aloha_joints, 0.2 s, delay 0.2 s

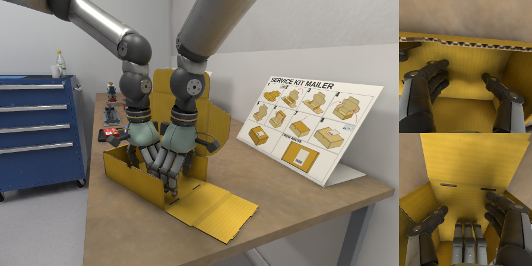R joints 85 33 -112 99 -60 -4 -39, 483 -131 36, -2 12 -99, -97 -24 -1, 72, tips 0 -44 145, 23 46 147, 0 46 147, -23 46 147. L joints 85 4 -116 89 -62 -7 88, 466 -22 21, 5 -1 -100, -5 100 -2, 64, tips 0 41 145, 23 -39 146, 0 -41 147, -23 -40 147. Torso joints 786. Base. Camera 148 -485 310, 73 62 -31, 65 -76 3
[1.489, 0.068, -2.029, 1.550, -1.089, -0.118, 1.531, 0.51, 0.000, 0.041, 0.145, 0.023, -0.039, 0.146, 0.000, -0.041, 0.147, -0.023, -0.040, 0.147, 1.481, 0.570, -1.959, 1.731, -1.046, -0.070, -0.682, 0.57, 0.000, -0.044, 0.145, 0.023, 0.046, 0.147, 0.000, 0.046, 0.147, -0.023, 0.046, 0.147, 0.786, 0.000, 0.000, 0.000]

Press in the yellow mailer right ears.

[1.465, 0.050, -2.052, 1.530, -1.076, -0.148, 1.533, 0.57, 0.000, 0.049, 0.146, 0.023, -0.062, 0.147, 0.000, -0.041, 0.147, -0.023, -0.040, 0.147, 1.482, 0.568, -1.959, 1.726, -1.048, -0.064, -0.684, 0.65, 0.000, -0.050, 0.145, 0.023, 0.050, 0.147, 0.000, 0.049, 0.147, -0.023, 0.049, 0.147, 0.785, 0.000, 0.000, 0.000]
